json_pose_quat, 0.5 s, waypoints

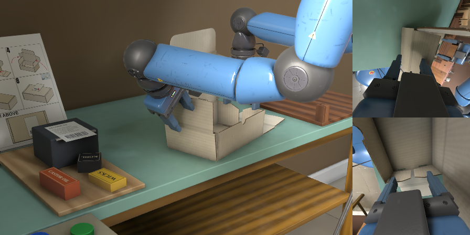R 525 -132 83, -1 -1 -100, 100 5 -1, 81. L 509 147 115, 12 -67 -73, -3 -74 68, 50. Base. Camera -181 964 466, 62 -72 -32, -76 -65 0
{"right": {"position": [0.525, -0.132, 0.083], "rotation": [0.000, -0.689, -0.724, 0.004], "gripper": 0.081}, "left": {"position": [0.509, 0.147, 0.115], "rotation": [0.363, 0.930, 0.009, 0.059], "gripper": 0.050}, "base": [0.000, 0.000, 0.000]}

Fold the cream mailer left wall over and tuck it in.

{"right": {"position": [0.522, -0.133, 0.073], "rotation": [0.003, -0.689, -0.725, 0.005]}, "left": {"position": [0.518, 0.098, 0.090], "rotation": [0.301, 0.951, 0.010, 0.065]}}
